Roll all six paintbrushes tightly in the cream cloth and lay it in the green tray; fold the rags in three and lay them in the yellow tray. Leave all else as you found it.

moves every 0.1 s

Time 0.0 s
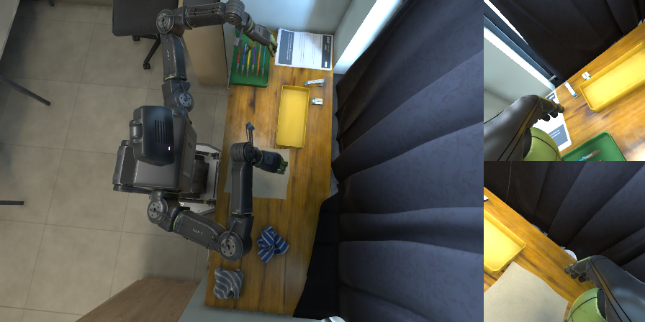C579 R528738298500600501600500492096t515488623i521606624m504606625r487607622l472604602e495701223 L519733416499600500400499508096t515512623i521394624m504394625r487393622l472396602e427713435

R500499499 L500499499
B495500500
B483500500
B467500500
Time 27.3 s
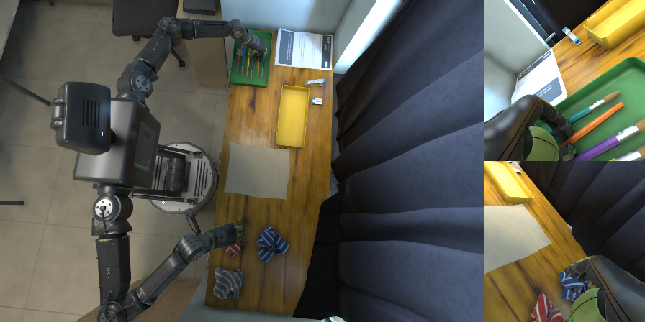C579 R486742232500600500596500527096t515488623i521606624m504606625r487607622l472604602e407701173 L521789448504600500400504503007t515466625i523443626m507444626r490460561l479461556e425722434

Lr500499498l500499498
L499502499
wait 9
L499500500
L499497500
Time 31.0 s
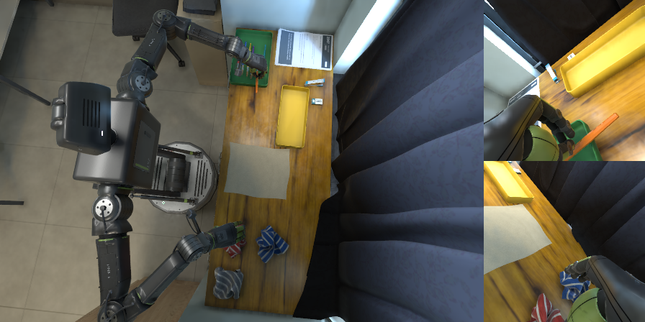C579 R486742232500600500596500527096t515488623i521606624m504606625r487607622l472604602e407701173 L520772409504600500400504504000t516460623i523447625m506448624r490458559l478459553e422716436

L499501453500501500500
L499501461t499500502i501503501m501502502r500502507l501502506
L499500481
L499499495t499499501m500502501
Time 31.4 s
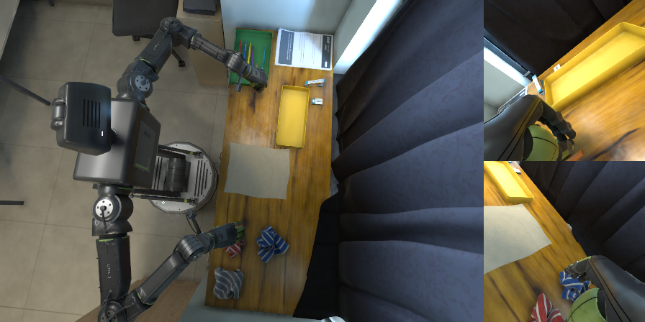C579 R486742232500600500596500527096t515488623i521606624m504606625r487607622l472604602e407701173 L520773394504600500400504505000t515460624i524448626m507449626r490460564l479461558e427722433

Lt500498499i500503499m500502499
L499499500t500495498i499503498m500502498r500499499l500500499
Lr500499498l500500498
L499499498i499502499r500500497l500500498
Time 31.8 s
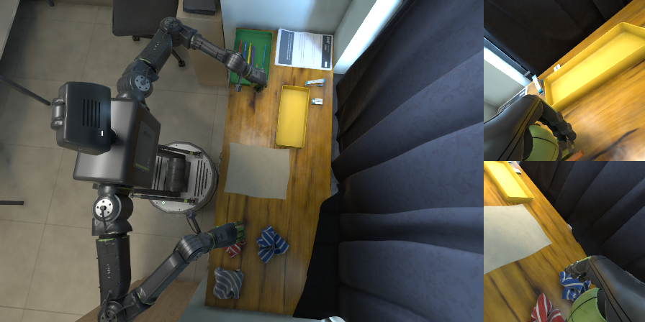C579 R486742232500600500596500527096t515488623i521606624m504606625r487607622l472604602e407701173 L519773394504600500400504505000t515459624i524450625m507450625r490459565l479461558e427721433

L499500497m499502499r500500497l500499498
L499500496l501499498
L499500495r500499498
L500500494
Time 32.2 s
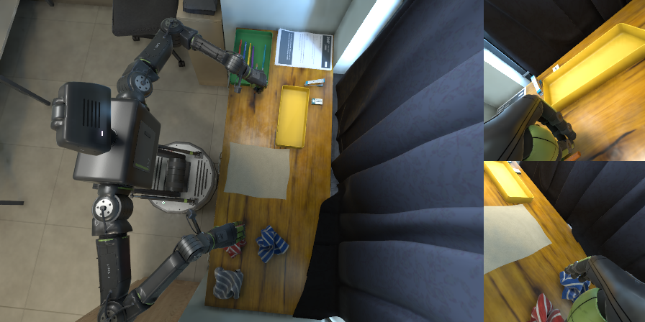C579 R486742232500600500596500527096t515488623i521606624m504606625r487607622l472604602e407701173 L519773393504600500400504505000t515459624i524450625m506450625r490459562l479460556e427722433

L500500494l500500499
L499500494
L499500494
L499500494
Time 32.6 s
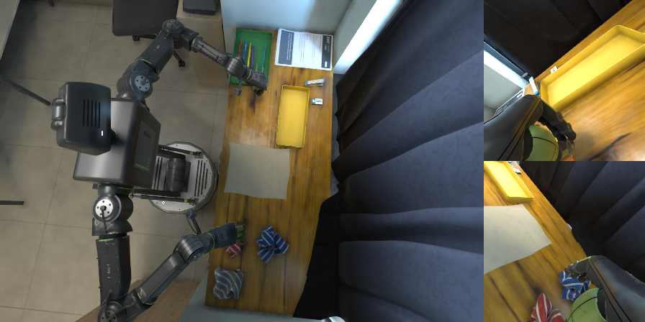C579 R486742232500600500596500527096t515488623i521606624m504606625r487607622l472604602e407701173 L519774390504600500400504505000t515459624i524450625m506450625r490459561l479460555e428723432

L499500494
L499500494
L499500494
L499500495
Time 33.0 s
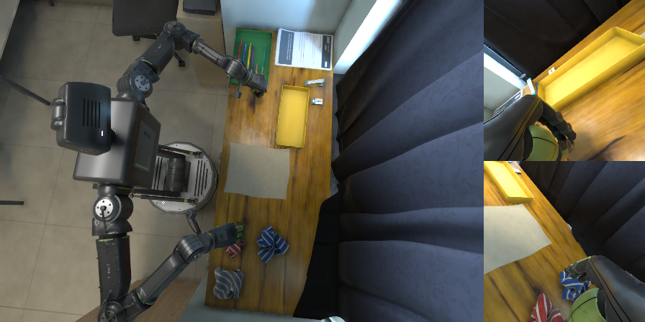C579 R486742232500600500596500527096t515488623i521606624m504606625r487607622l472604602e407701173 L519774388504600500400504505000t515459624i524450625m506450625r490459561l479460555e429725432

L499500495
L499500494
L499500494
L499500494
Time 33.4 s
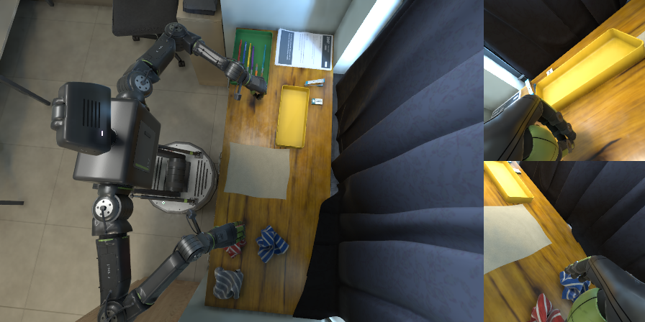C579 R486742232500600500596500527096t515488623i521606624m504606625r487607622l472604602e407701173 L519775385504600500400504505000t515459624i524450625m506450625r490459561l479460555e430726431

L499500494
L499500494
L499500495
L499500495
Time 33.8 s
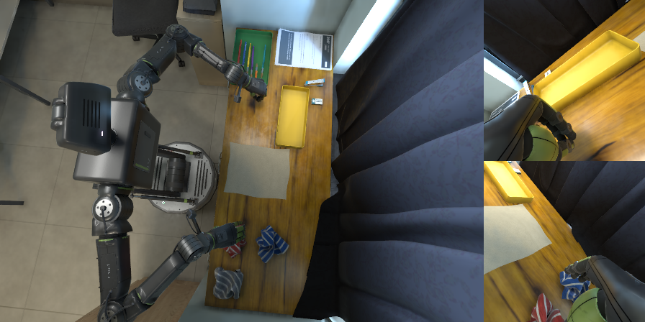C579 R486742232500600500596500527096t515488623i521606624m504606625r487607622l472604602e407701173 L519775383504600500400504505000t515459624i524450625m506450625r490459561l479460555e431727430

L500500494
L500500494
L499500495
L499500495
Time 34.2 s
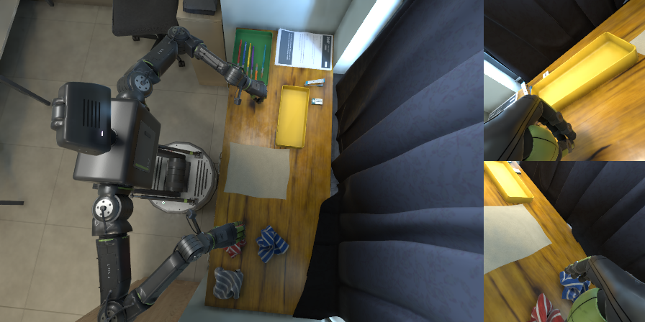C579 R486742232500600500596500527096t515488623i521606624m504606625r487607622l472604602e407701173 L519775380504600500400504505000t515459624i524450625m506450625r490459561l479460555e432728429

L499500494
L499500494
L499500494
L499500494
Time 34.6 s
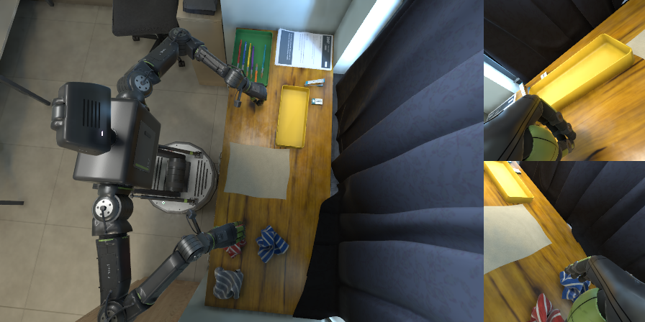C579 R486742232500600500596500527096t515488623i521606624m504606625r487607622l472604602e407701173 L519776378504600500400504505000t515459624i524450625m506450625r490459561l479460555e433730428

L499500494
L499500495
L499500495
L499500494
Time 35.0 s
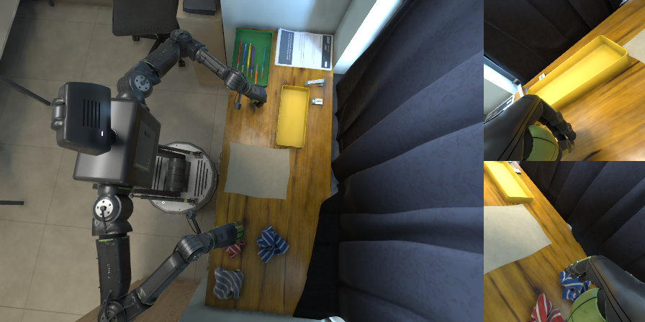C579 R486742232500600500596500527096t515488623i521606624m504606625r487607622l472604602e407701173 L519776375504600500400504505000t515459624i524450625m506450625r490459561l479460555e434731427

L499500494
L499500495
L499499495
L499499494
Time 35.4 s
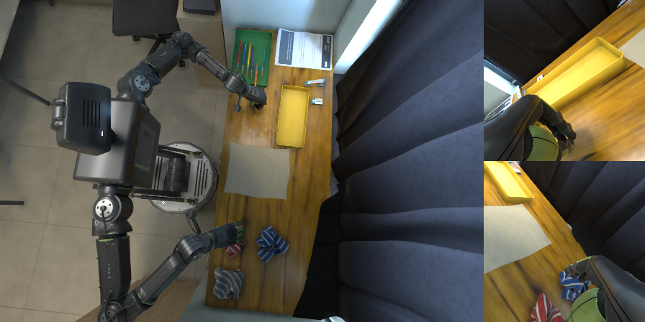C579 R486742232500600500596500527096t515488623i521606624m504606625r487607622l472604602e407701173 L519777373504600500400504505000t515459624i524450625m506450625r490459561l479460555e435732426

L499500494
L499501495
L500500495
L499500494
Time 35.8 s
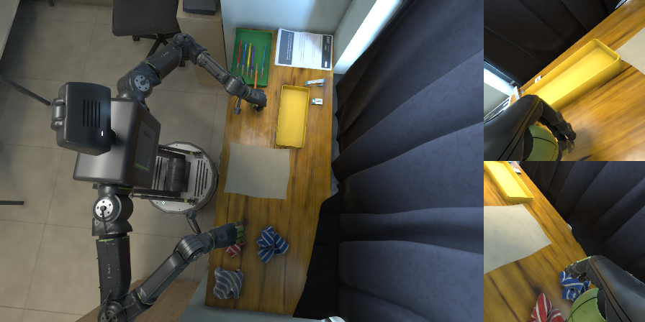C579 R486742232500600500596500527096t515488623i521606624m504606625r487607622l472604602e407701173 L519777370504600500400504505000t515459624i524450625m506450625r490459561l479460555e437733425

L499500494
L499500495
L499500495
L499500495
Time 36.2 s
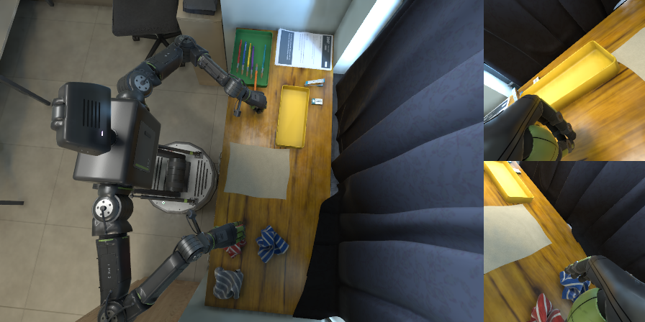C579 R486742232500600500596500527096t515488623i521606624m504606625r487607622l472604602e407701173 L519778368504600500400504505000t515459624i524450625m506450625r490459561l479460555e438735424

L499500494
L499500494
L499500494
L499500495
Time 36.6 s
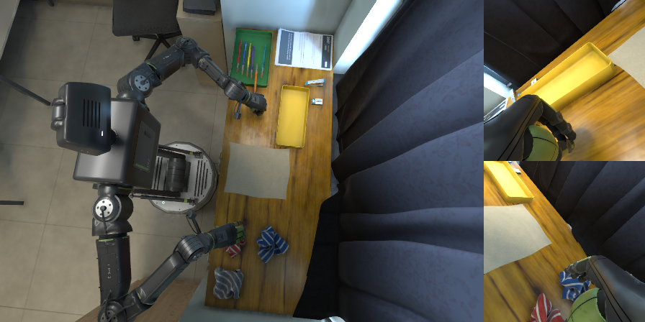C579 R486742232500600500596500527096t515488623i521606624m504606625r487607622l472604602e407701173 L519778365504600500400504505000t515459624i524450625m506450625r490459561l479460555e439736422

L499500495
L499500495
L499500494
L499500494
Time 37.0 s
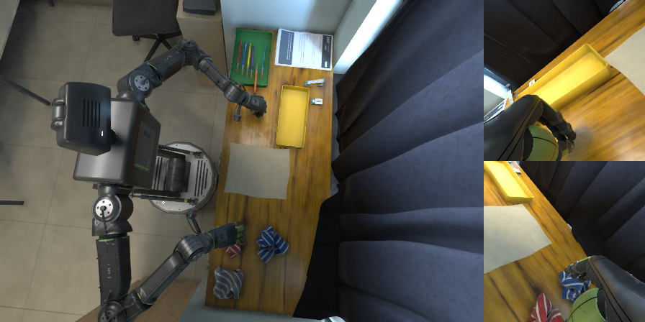C579 R486742232500600500596500527096t515488623i521606624m504606625r487607622l472604602e407701173 L519779363504600500400504505000t515459624i524450625m506450625r490459561l479460555e440737421

L499500495
L499500495
L499500494
L499500494
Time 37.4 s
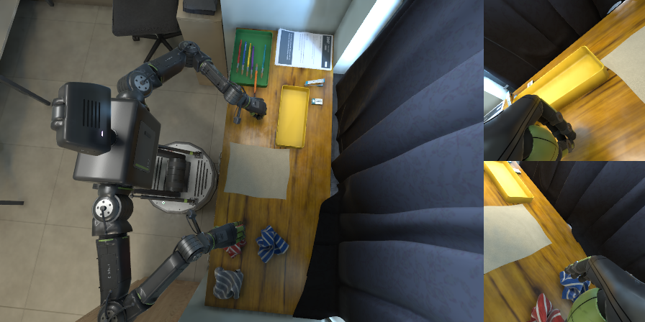C579 R486742232500600500596500527096t515488623i521606624m504606625r487607622l472604602e407701173 L519779361504600500400504505000t515459624i524450625m506450625r490459561l479460555e441738419

L499500495
L499500495
L499500495
L499500495
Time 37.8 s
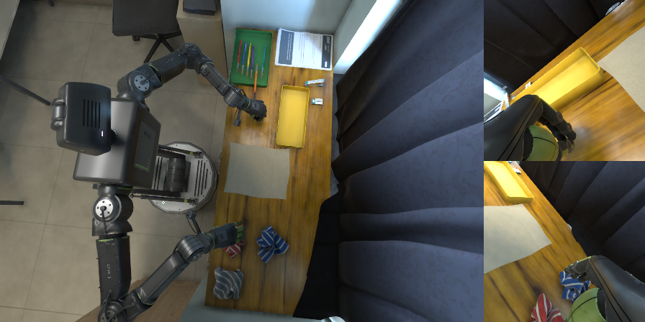C579 R486742232500600500596500527096t515488623i521606624m504606625r487607622l472604602e407701173 L519779358504600500400504505000t515459624i524450625m506450625r490459561l479460555e442740418

L499500494
L499500494
L499500495
L499500495
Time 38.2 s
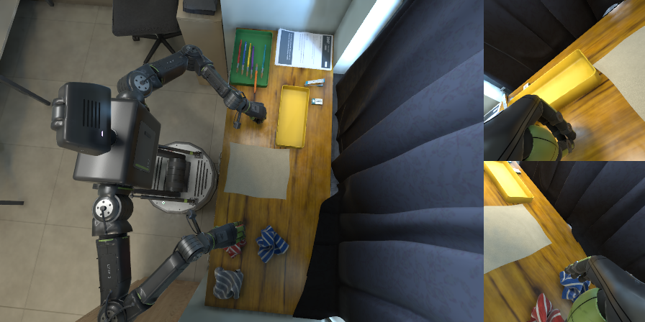C579 R486742232500600500596500527096t515488623i521606624m504606625r487607622l472604602e407701173 L518780356504600500400504505000t515459624i524450625m506450625r490459561l479460555e443741416

L499500495
L499500495
L499500495
L499500495
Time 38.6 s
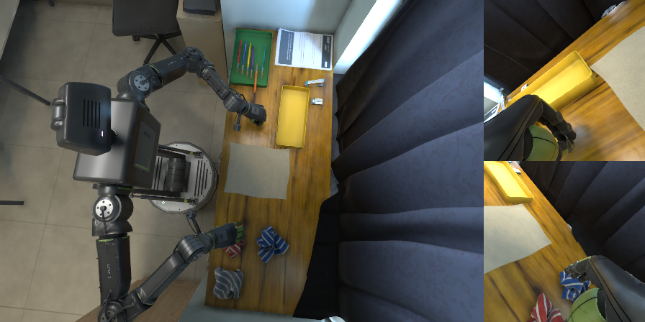C579 R486742232500600500596500527096t515488623i521606624m504606625r487607622l472604602e407701173 L518780353504600500400504505000t515459624i524450625m506450625r490459561l479460555e444742415

L499500495
L499500494
L499499495
hold
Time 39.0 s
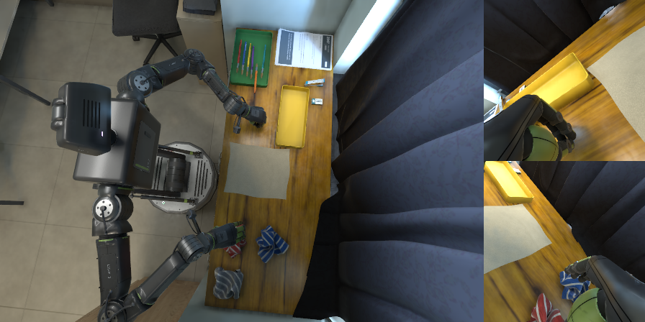C579 R486742232500600500596500527096t515488623i521606624m504606625r487607622l472604602e407701173 L518781351504600500400504505000t515459624i524450625m506450625r490459561l479460555e445743413

L499499500
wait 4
L499500501
hold
hold
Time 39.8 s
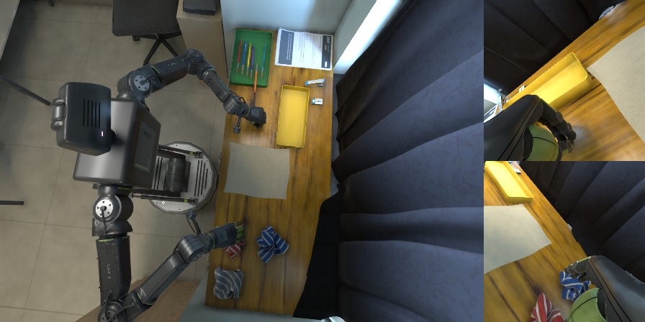C579 R486742232500600500596500527096t515488623i521606624m504606625r487607622l472604602e407701173 L518781351504600500400504505000t515459624i524450625m506450625r490459561l479460555e445743413

L499499501
L499499499
L499500497
L499500495
L499500494e504499497
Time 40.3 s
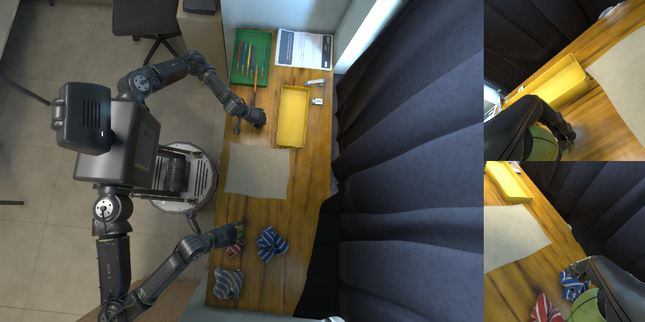C579 R486742232500600500596500527096t515488623i521606624m504606625r487607622l472604602e407701173 L518781349504600500400504505000t515459624i524450625m506450625r490459561l479460555e446744412

L499500494
L499499495
L499500495
L499500495
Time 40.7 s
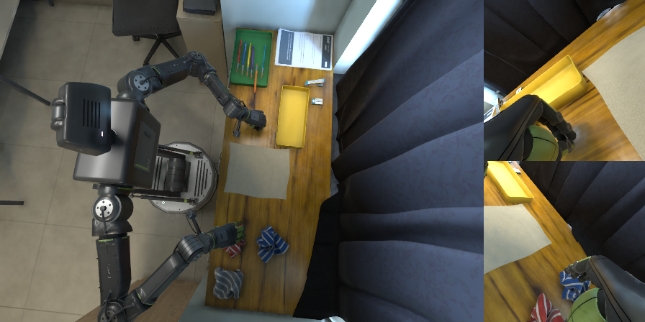C579 R486742232500600500596500527096t515488623i521606624m504606625r487607622l472604602e407701173 L518781347504600500400504505000t515459624i524450625m506450625r490459561l479460555e447744411

L499500495
L499500495
L499500495
L499500495
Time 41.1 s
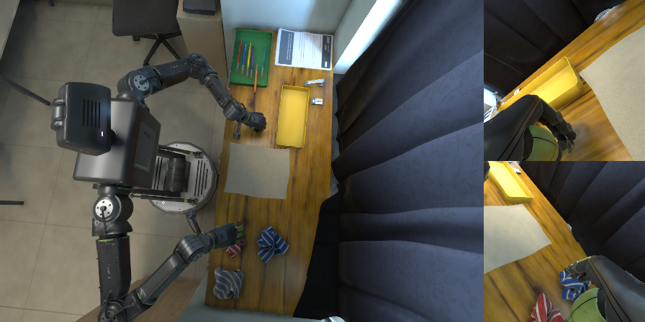C579 R486742231500600500596500527096t515488623i521606624m504606625r487607622l472604602e407701173 L518782344504600500400504505000t515459624i524450625m506450625r490459561l479460555e448745409

L499500495
L499500495
L499500495
L499500495
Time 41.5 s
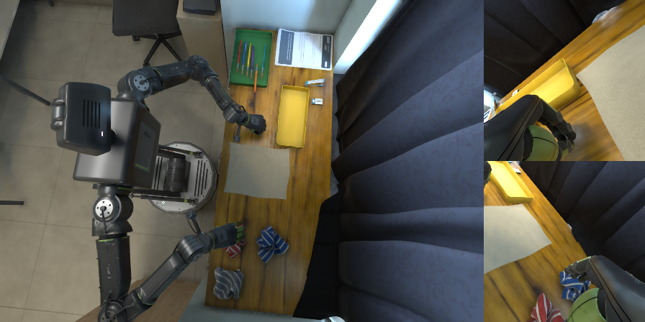C579 R486742231500600500596500527096t515488623i521606624m504606625r487607622l472604602e407701173 L518782342504600500400504505000t515459624i524450625m506450625r490459561l479460555e449746407

L499500495
L499500495
L499500495
L499500495
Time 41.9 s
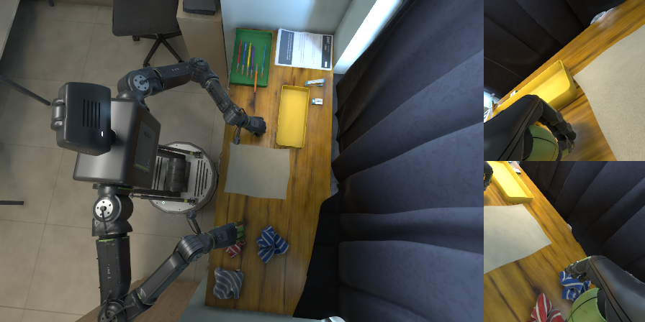C579 R486742231500600500596500527096t515488623i521606624m504606625r487607622l472604602e407701173 L518783340504600500400504505000t515459624i524450625m506450625r490459561l479460555e450747406

L499500495
L499500495
L499500495
L499500495
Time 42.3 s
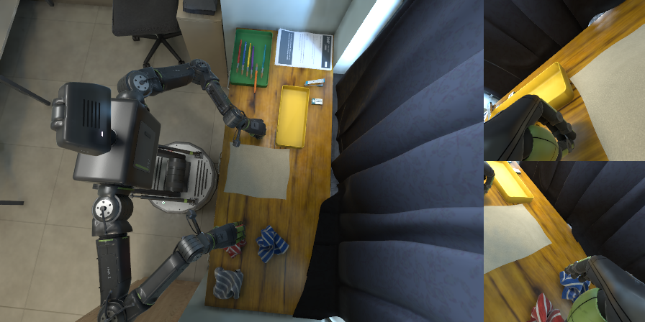C579 R486742231500600500596500527096t515488623i521606624m504606625r487607622l472604602e407701173 L518783337504600500400504505000t515459624i524450625m506450625r490459561l479460555e451747404

L499499495
L499499495
L499500495
L499500495
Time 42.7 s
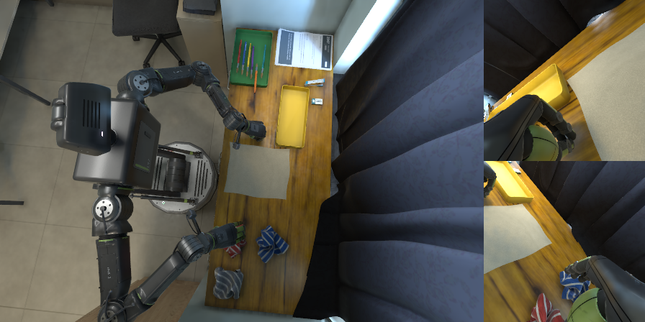C579 R486742231500600500596500527096t515488623i521606624m504606625r487607622l472604602e407701173 L518784335504600500400504505000t515459624i524450625m506450625r490459561l479460555e452748402

L499500495
L499500495
L499500495
L499500495
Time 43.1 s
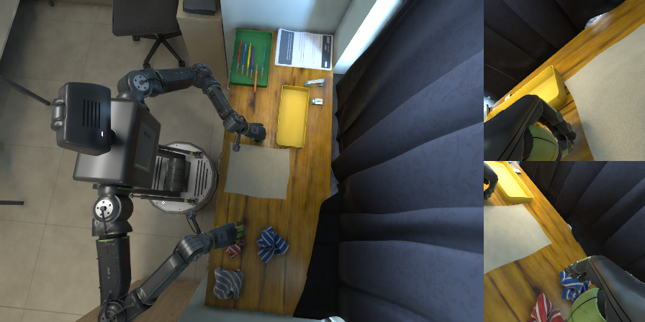C579 R486742231500600500596500527096t515488623i521606624m504606625r487607622l472604602e407701173 L518784332504600500400504505000t515459624i524450625m506450625r490459561l479460555e453749400

L499500495
L499500495
L499500495
L499500495
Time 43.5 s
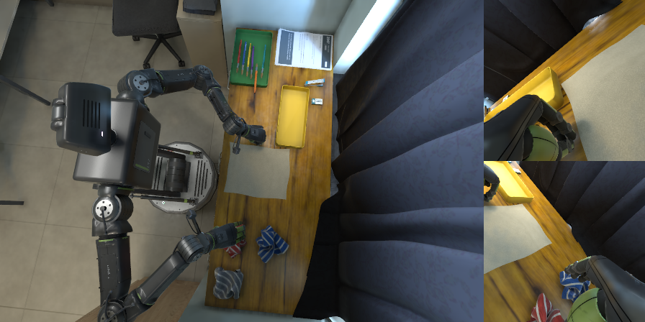C579 R486742231500600500596500527096t515488623i521606624m504606625r487607622l472604602e407701173 L518784330504600500400504505000t515459624i524450625m506450625r490459561l479460555e454750398

L499500495
L499500495
L499500495
L499500495
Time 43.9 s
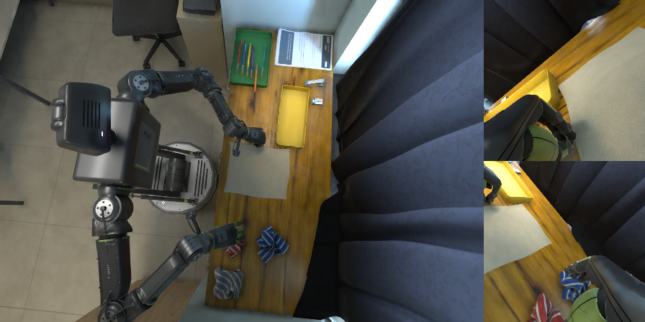C579 R486742231500600500596500527096t515488623i521606624m504606625r487607622l472604602e407701173 L518785327504600500400504505000t515459624i524450625m506450625r490459561l479460555e454751396

L499500495
L499500495
L499500496
L499500496
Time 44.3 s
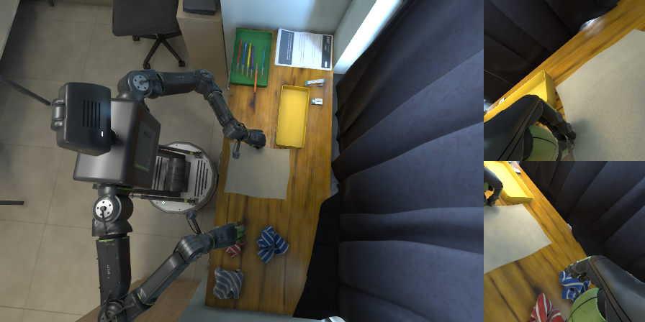C579 R486742231500600500596500527096t515488623i521606624m504606625r487607622l472604602e407701173 L518785325504600500400504505000t515459624i524450625m506450625r490459561l479460555e455751394

L499500497
hold
hold
hold
L499500499
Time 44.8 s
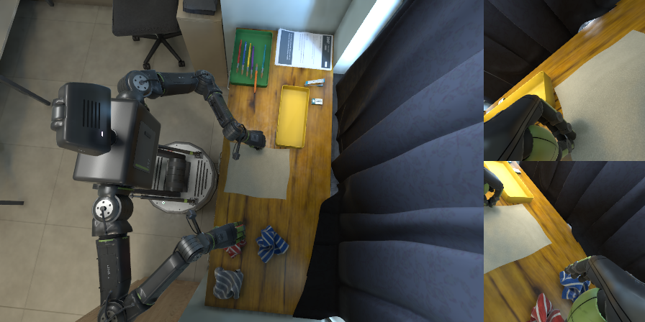C579 R486742231500600500596500527096t515488623i521606624m504606625r487607622l472604602e407701173 L518785324504600500400504505000t515459624i524450625m506450625r490459561l479460555e455751393

L499500497
L499500495
L499500495
L499500495
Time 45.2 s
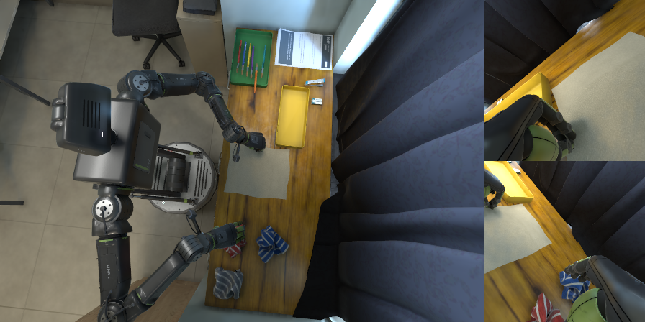C579 R486742231500600500596500527096t515488623i521606624m504606625r487607622l472604602e407701173 L517786322504600500400504505000t515459624i524450625m506450625r490459561l479460555e456752391

L499500495
L499500495
L499500495e504498496
L500500495
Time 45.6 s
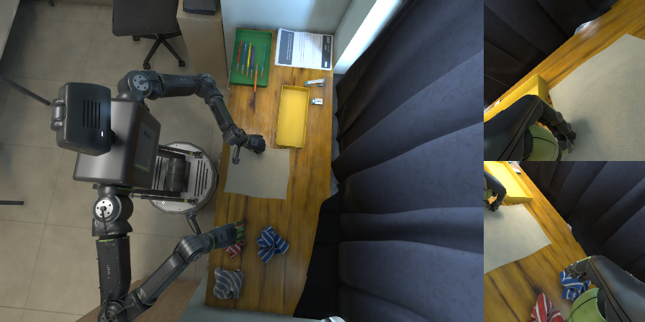C579 R486742231500600500596500527096t515488623i521606624m504606625r487607622l472604602e407701173 L517786319504600500400504505000t515459624i524450625m506450625r490459561l479460555e457752389

L500499495
L499499495
L499500496
L499500496
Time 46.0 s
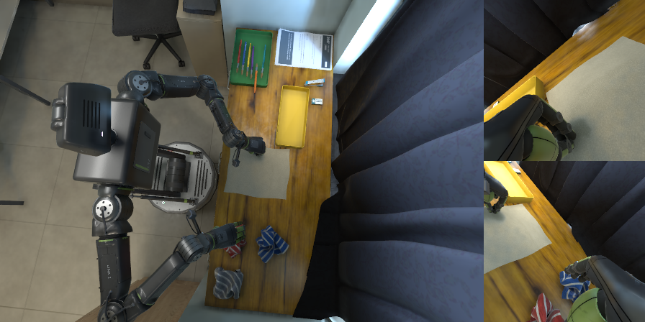C579 R486742231500600500596500527096t515488623i521606624m504606625r487607622l472604602e407701173 L517787317504600500400504505000t515459624i524450625m506450625r490459561l479460555e458752387

L499500495
L499500495
L499500495
L499500495
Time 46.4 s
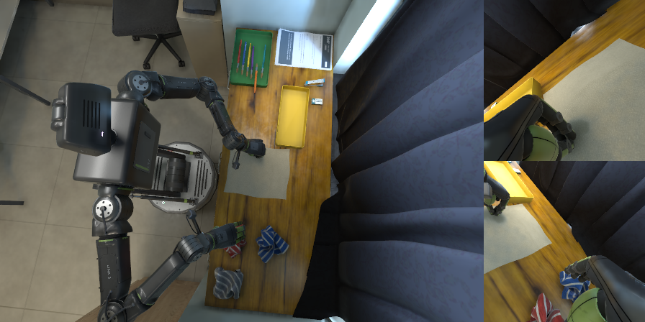C579 R486742231500600500596500527096t515488623i521606624m504606625r487607622l472604602e407701173 L517787314504600500400504505000t515459624i524450625m506450625r490459561l479460555e458753385

L499500496
L499500496
L499500495
L499500495
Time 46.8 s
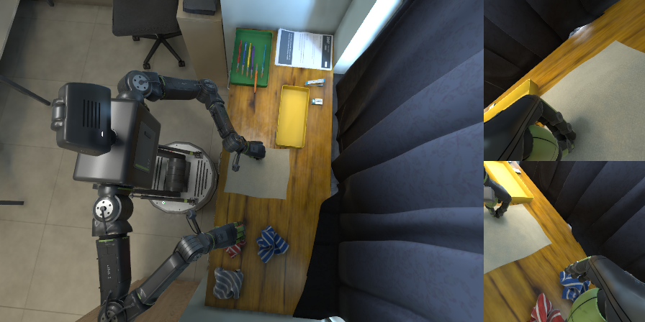C579 R486742231500600500596500527096t515488623i521606624m504606625r487607622l472604602e407701173 L517788312504600500400504505000t515459624i524450625m506450625r490459561l479460555e459753383

L499500495
L499500495
L499500495
L499500495
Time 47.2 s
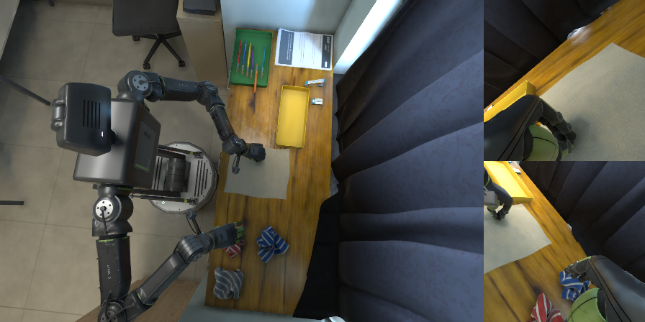C579 R486742231500600500596500527096t515488623i521606624m504606625r487607622l472604602e407701173 L517788310504600500400504505000t515459624i524450625m506450625r490459561l479460555e459754381

L499500496
L499500496
L499500495
L499500495
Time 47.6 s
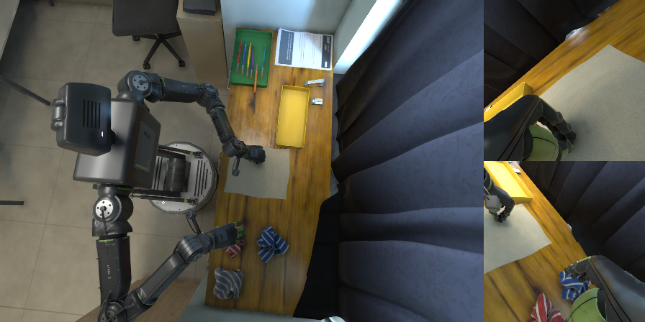C579 R486742231500600500596500527096t515488623i521606624m504606625r487607622l472604602e407701173 L517788307504600500400504505000t515459624i524450625m506450625r490459561l479460555e460754379

L499500495
L499500495
L499500495
L499500495
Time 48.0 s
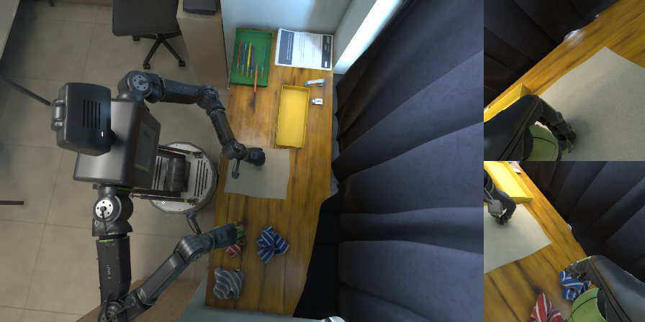C579 R486742231500600500596500527096t515488623i521606624m504606625r487607622l472604602e407701173 L517789305504600500400504505000t515459624i524450625m506450625r490459561l479460555e460754376

L499500495
L499500496
L500500496
L500500495
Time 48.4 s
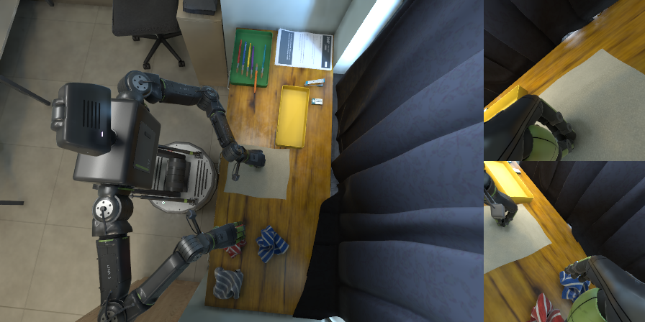C579 R486742231500600500596500527096t515488623i521606624m504606625r487607622l472604602e407701173 L517789302504600500400504505000t515459624i524450625m506450625r490459561l479460555e460755374

L499500495
L499499502t501495499i499505499m500504499r500500499
Ll500500499
Lr500499498
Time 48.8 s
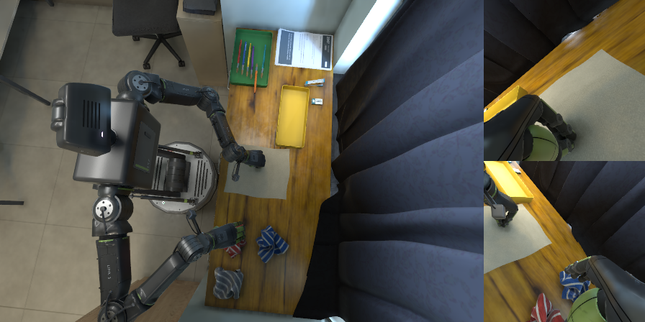C579 R486742231500600500596500527096t515488623i521606624m504606625r487607622l472604602e407701173 L517789302504600500400504505000t515459624i524451625m506451625r490459560l478460554e460755374

hold
hold
Lt500496499i499502499m500501499
Li499501499r500500501l501500501
Lt500497499m500501499r500501502
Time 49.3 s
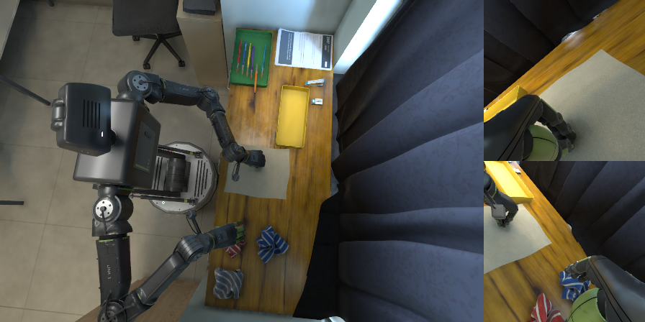C579 R486742231500600500596500527096t515488623i521606624m504606625r487607622l472604602e407701173 L517789302504600500400504505000t515458624i523450625m506450625r490458560l479460554e460755374

Lr500501502l501500502
Lt500496499l500500501
L499495502
L499488504
L499480506t500498499i500501500m500501499
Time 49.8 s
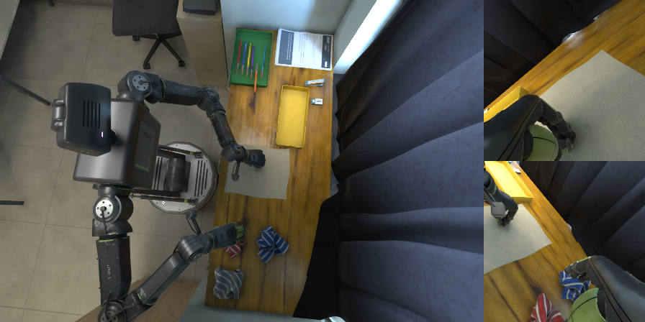C579 R486742231500600500596500527096t515488623i521606624m504606625r487607622l472604602e407701173 L517788303504600500400504505000t515458624i523449625m506450625r490459561l479460556e461754374

L498473508t500499500i500499500m500499500r500500502l500500502
L499469516t500507500i501490501m500492500
L499468526t500503500i500497500m500496500r500500502
L499475536499500500500t500507500i500493500m500493500r500500502l500500502
